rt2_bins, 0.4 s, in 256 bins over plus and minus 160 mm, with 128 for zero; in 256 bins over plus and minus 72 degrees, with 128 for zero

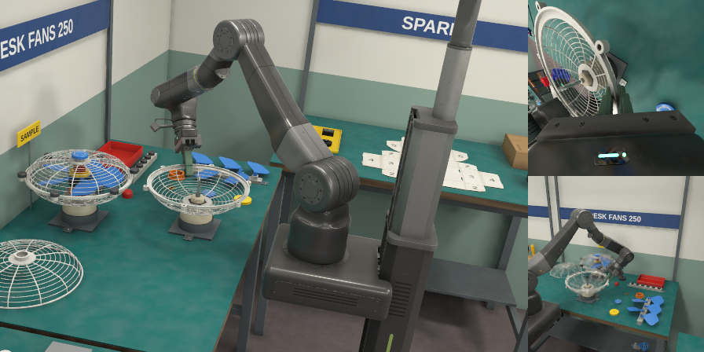R 464 -284 116, -28 52 -80, 36 -72 -60, 10. Base. Camera 60 1419 865, 10 -92 -39, -98 -15 12

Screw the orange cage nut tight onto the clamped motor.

0 129 126 132 128 128 128 189 128 128 128
